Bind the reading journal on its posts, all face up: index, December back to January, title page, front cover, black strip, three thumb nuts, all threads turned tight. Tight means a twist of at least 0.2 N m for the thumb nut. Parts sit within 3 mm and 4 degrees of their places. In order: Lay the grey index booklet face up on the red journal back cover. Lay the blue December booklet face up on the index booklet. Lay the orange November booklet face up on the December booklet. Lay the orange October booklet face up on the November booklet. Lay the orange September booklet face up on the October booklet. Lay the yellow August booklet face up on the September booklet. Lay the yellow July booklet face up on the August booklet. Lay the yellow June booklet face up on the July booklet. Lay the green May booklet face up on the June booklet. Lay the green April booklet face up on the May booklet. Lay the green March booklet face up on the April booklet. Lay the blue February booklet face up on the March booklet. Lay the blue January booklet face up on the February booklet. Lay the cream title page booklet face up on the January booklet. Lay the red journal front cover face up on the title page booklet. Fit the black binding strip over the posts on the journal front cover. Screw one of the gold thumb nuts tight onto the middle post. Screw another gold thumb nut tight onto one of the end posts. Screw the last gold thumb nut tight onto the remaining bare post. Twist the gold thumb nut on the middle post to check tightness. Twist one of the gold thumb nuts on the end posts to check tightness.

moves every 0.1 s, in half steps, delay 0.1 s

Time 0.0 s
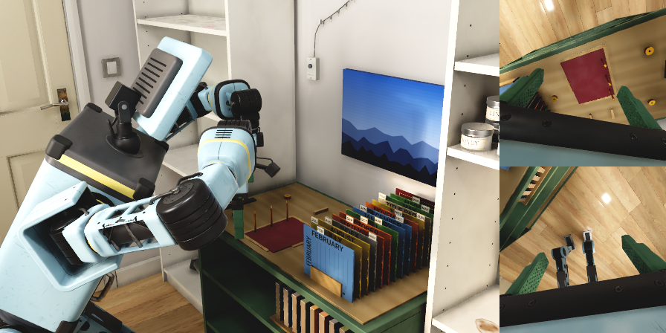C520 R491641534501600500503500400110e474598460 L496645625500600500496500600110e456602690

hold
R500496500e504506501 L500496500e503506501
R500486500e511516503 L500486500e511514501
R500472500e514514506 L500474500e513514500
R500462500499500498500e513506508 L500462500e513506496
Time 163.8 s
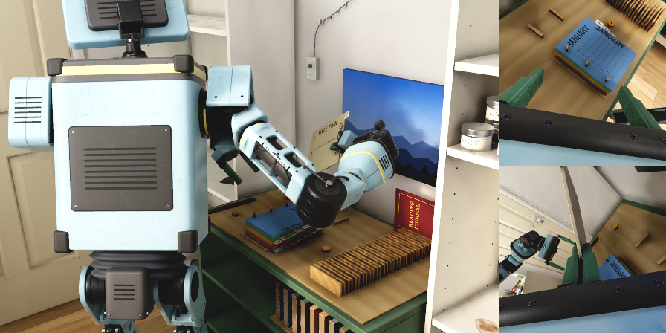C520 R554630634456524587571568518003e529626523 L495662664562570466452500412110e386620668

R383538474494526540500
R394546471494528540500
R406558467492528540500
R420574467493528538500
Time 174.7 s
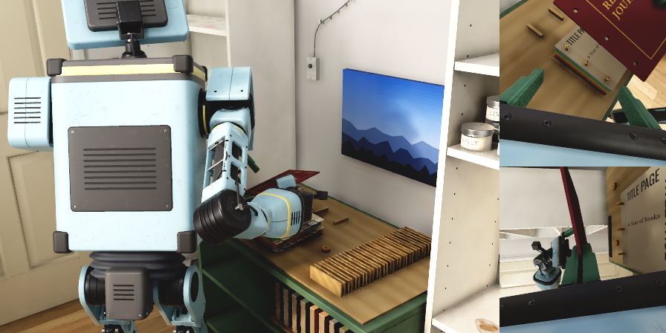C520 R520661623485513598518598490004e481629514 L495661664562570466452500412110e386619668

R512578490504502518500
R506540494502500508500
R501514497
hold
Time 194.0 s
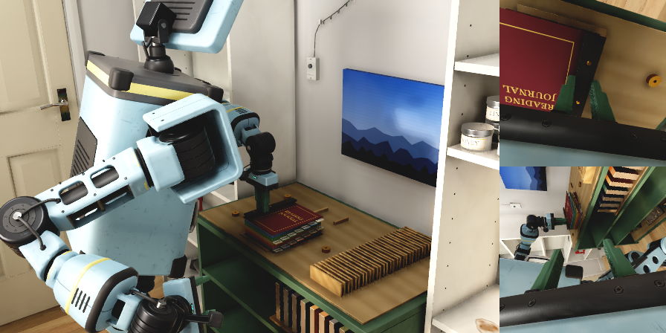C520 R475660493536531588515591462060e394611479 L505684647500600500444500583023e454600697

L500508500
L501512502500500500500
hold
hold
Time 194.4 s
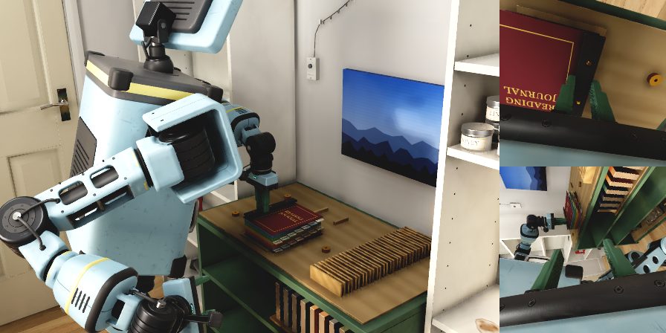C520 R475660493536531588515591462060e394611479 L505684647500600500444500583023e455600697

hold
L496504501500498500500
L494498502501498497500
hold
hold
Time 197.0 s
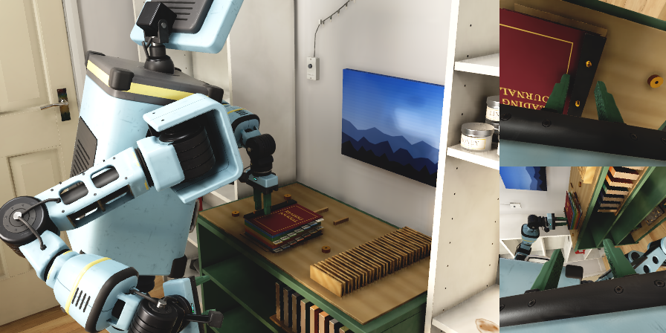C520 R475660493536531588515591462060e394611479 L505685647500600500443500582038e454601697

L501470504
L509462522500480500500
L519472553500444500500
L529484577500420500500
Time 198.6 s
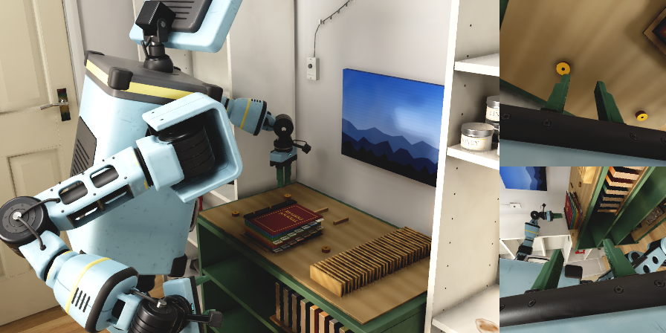C520 R475660493536531588515591462060e394611479 L527686706499600499459499409038e457605694

L507504521502468499500
hold
hold
hold
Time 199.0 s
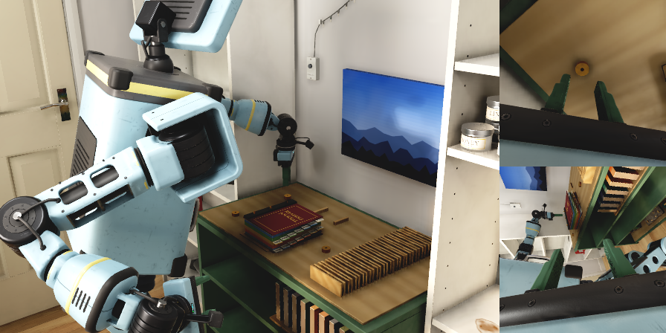C520 R475660493536531588515591462060e394611479 L528687710500600500480500402038e458606693

L501522502
L499544503
L498558501
L501554502
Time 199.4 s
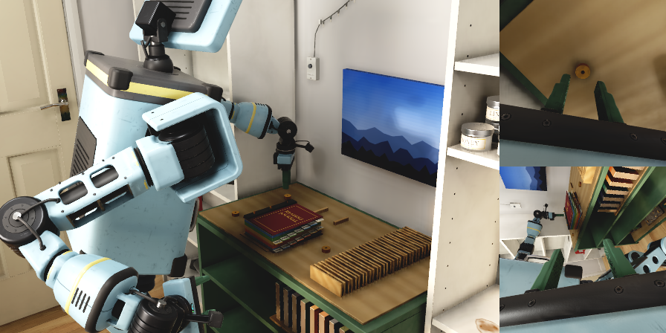C520 R475660493536531588515591462060e394611479 L528693711500600500480500402038e460610690

L500542500
L500524500500500500462
L500510500
hold
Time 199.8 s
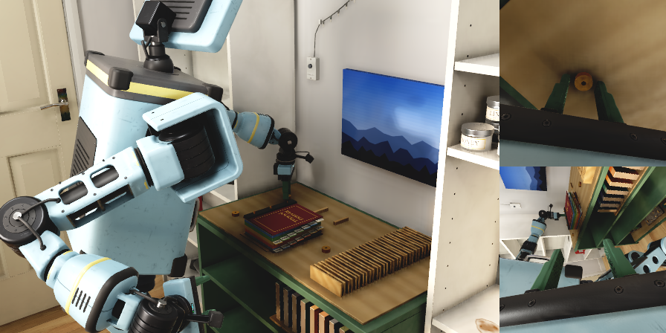C520 R475660493536531588515591462060e394611479 L528700711500600499480499402026e462614687

hold
L500498500
L499480498
L498460492500496500500
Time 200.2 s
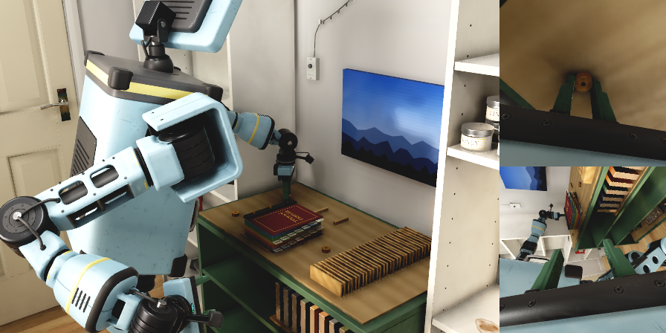C520 R475660493536531588515591462060e394611479 L528698711500600500480500402025e462613688

L493450471500472500500
L486452448500444500500e466458538
L483456432500432500500e469460533
L482462422499430503500e474472525
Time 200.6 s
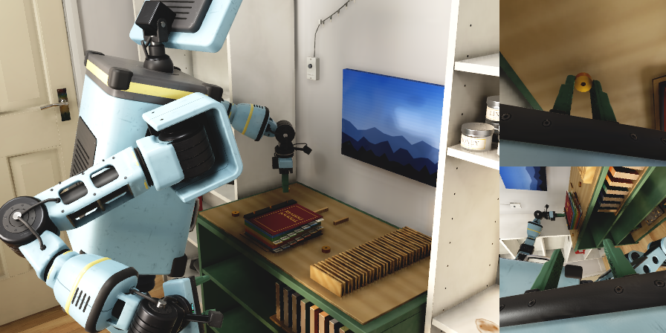C520 R475660493536531588515591462060e394611479 L525689701500600500514500401025e454605696

L480466416499428503500e478480517
L478466417500426500500
L480462416500424500500
L477468413499424503500
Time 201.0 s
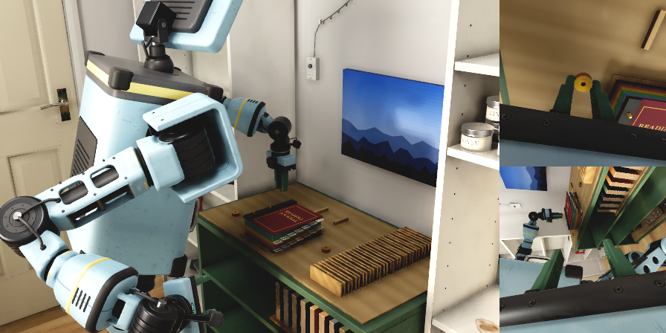C520 R475660493536531588515591462060e394611479 L520681680500600500569500428025e450601699

L480474410498422501500
L478486410500424500500
L477496409501424502500
L477500409498424501500e521508487
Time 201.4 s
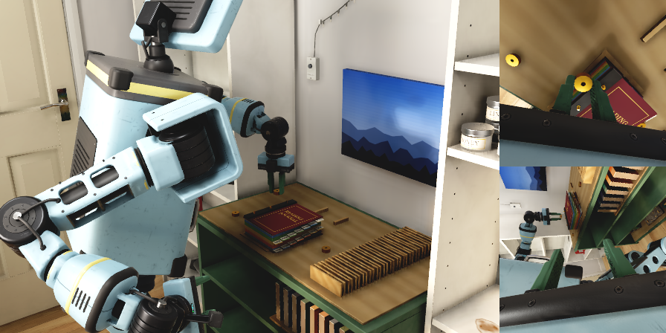C520 R475660493536531588515591462060e394611479 L516678663500600500595500469025e452601698

L480502416498424501500
L481504428500424500500
L487506454500446500500
L494502481498476501500
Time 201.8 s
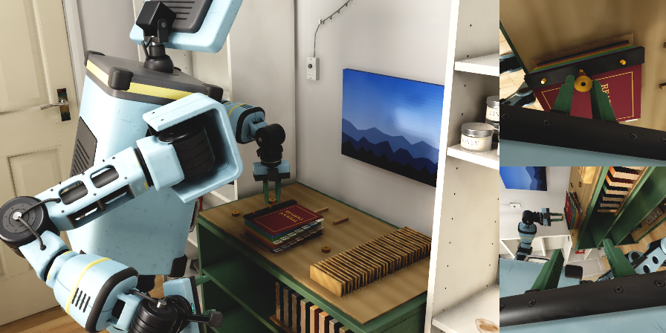C520 R475660493536531588515591462060e394611479 L512679647501600500598499521025e455604695

L499500498
hold
hold
L499502511
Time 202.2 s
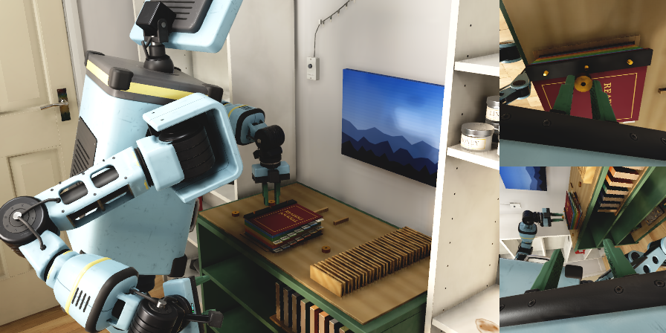C520 R475660493536531588515591462060e394611479 L512679647500600499598500522025e455604695

L497504524
L497506522
L499506511
L499510504
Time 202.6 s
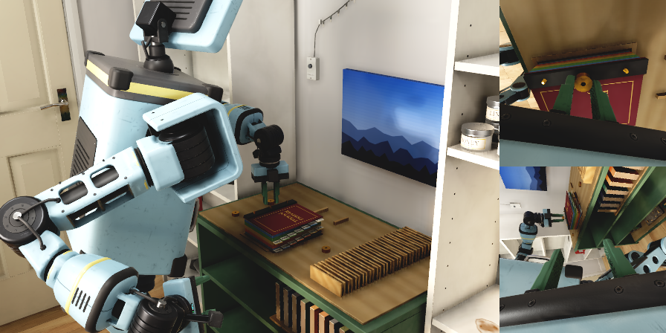C520 R475660493536531588515591462060e394611479 L512680651500600499598500522025e453604697

L501512502
L500514500
L500514500
L500516500
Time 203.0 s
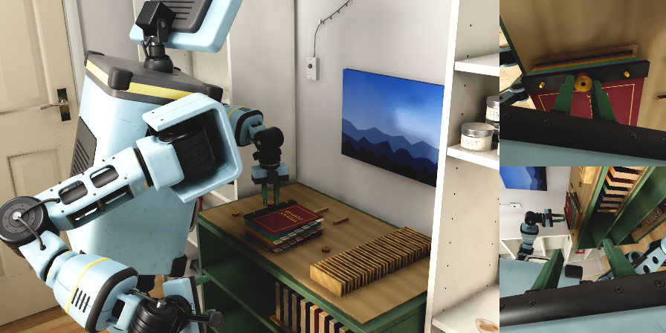C520 R475660493536531588515591462060e394611479 L512681651501600499598500522025e453605696

hold
hold
hold
L499514498
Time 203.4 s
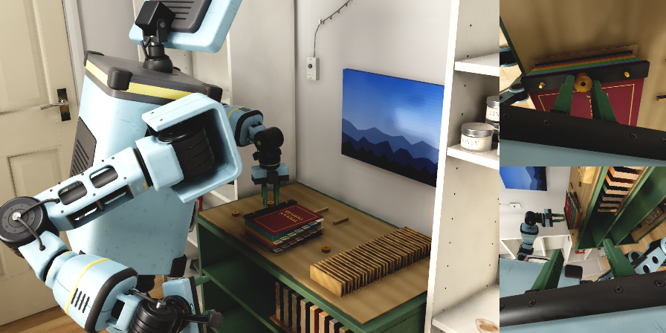C520 R475660493536531588515591462060e394611479 L512681651500600500598500522025e453605696

L497510499
L498506501
hold
hold
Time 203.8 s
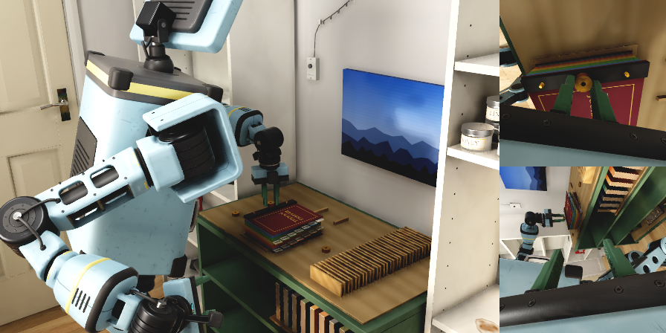C520 R475660493536531588515591462060e394611479 L512681651501600499598500522025e453605697

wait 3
L499506498
hold
L497506499500502500500
L496506499
hold
L499504503
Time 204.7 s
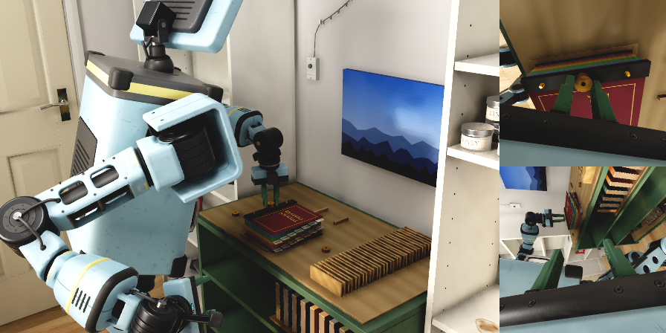C520 R475660493536531588515591462060e394611479 L512682651501600499598499521025e453606697

L501504502
L501506502
L500506500500500500500
L500504500499500498500
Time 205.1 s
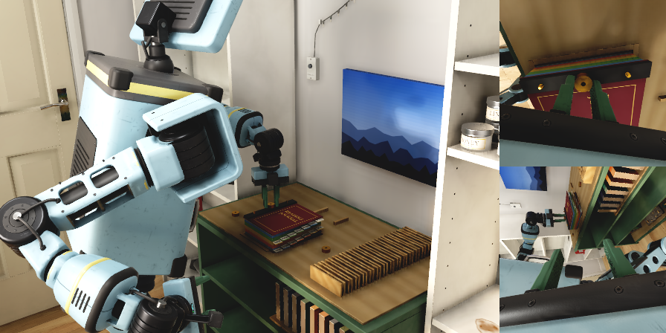C520 R475660493536531588515591462060e394611479 L512683651501600499598500521025e453606696

L500504500
L500504500
L500508500
hold
L500510500
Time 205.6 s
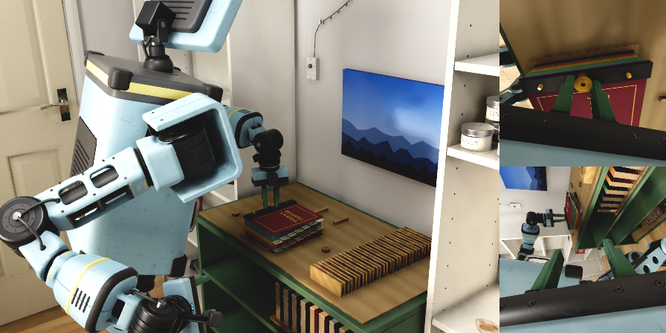C520 R475660493536531588515591462060e394611479 L512683651501600499598499521025e453606696

L500510500498502501500
L500508500
hold
L497506499
hold
L500500500
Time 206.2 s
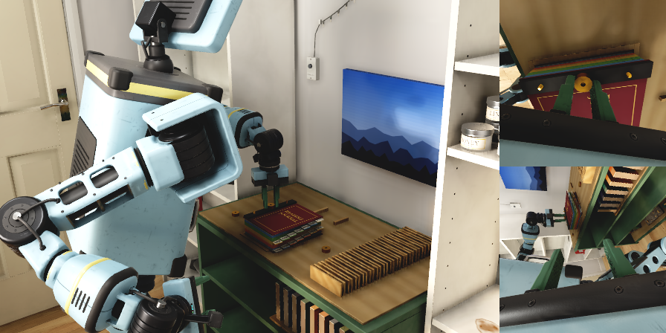C520 R475660493536531588515591462060e394611479 L512683651501600498598499520025e453606696

hold
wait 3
L500500500500546500500
L500500500501594497500
L503500501501610497500e506484500
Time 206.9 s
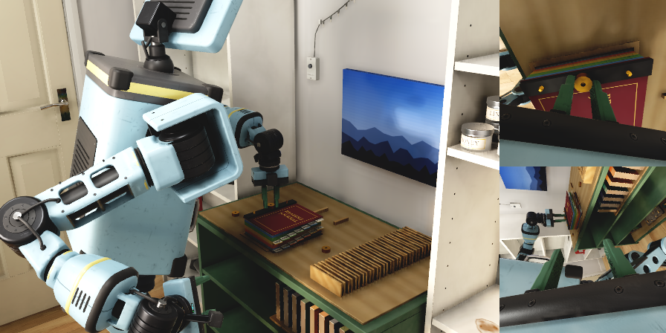C520 R475660493536531588515591462060e394611479 L512683651500600498600499497025e453606696

L503500501501612497500
L504500501501612496500
L504500501501612496500e504484501
L506500498501612496500
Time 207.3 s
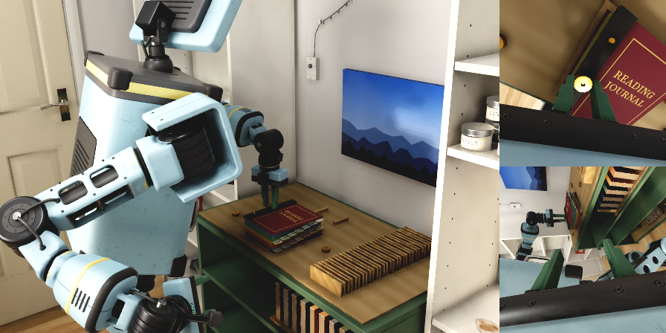C520 R475660493536531588515591462060e394611479 L511683651500600499565499424025e454602696

L506500498499612496500
L506500498499612496500
L505500496499612496500e506484500
L505500496499614496500
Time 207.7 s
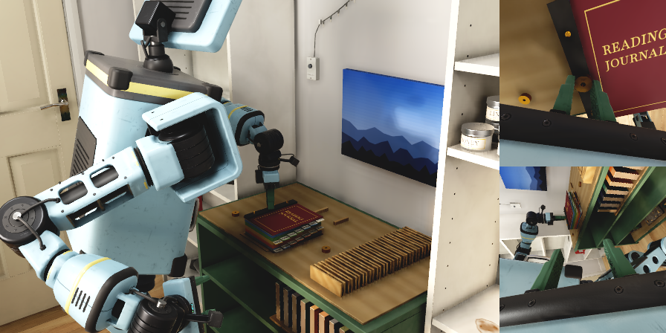C520 R475660493536531588515591462060e394611479 L511683652500600499487499401025e456599696

L505500494499612496500
L505500494499612496500
L504500492499612496500e506486498
L502498493499612496500
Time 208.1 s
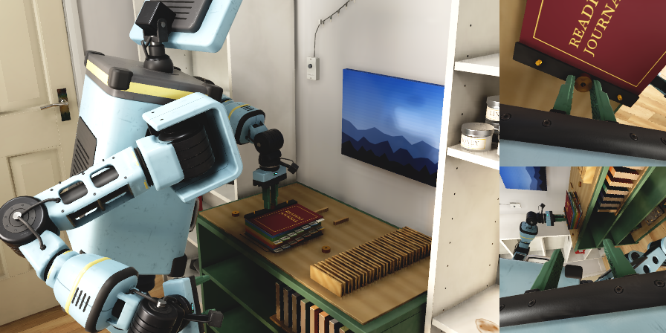C520 R475660493536531588515591462060e394611479 L512683652500600499418500443024e457597696

L501498491499612496500
L501498491499614496500
L501498491499612496500e508486498
L500498494499614498500e508484498
